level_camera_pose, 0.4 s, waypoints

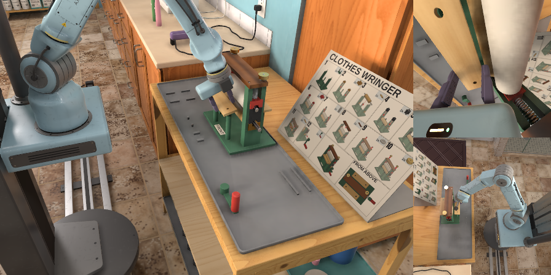R 73 501 894, 36 92 12, 88 -38 29, 43. Base. Camera 644, 0 58 81, 100 -1 0
R518625473536592512588462529043 B500500500

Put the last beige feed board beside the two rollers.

R519627474537592512588461528035
